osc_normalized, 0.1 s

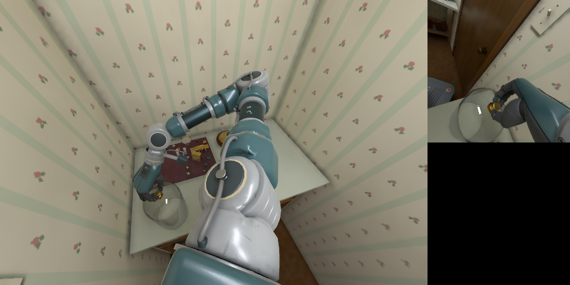R 332 -212 280, -2 0 -100, 25 97 0, 13, tips 15 33 124, 24 61 125, 6 60 125, -10 43 56, -22 42 51. Base. Head -73 49. Camera 76 -81 790, 20 -63 -75, -95 -30 0

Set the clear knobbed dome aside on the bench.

[0.001, 0.002, -0.006, 0.000, 0.000, 0.000, 0.99, 0.000, 0.000, 0.000, 0.000, 0.000, 0.000, 0.000, 0.000, 0.000, 0.000, 0.000, 0.000, 0.000, 0.000, 0.000, 0.000, 0.000, 0.000, 0.000, 0.000]
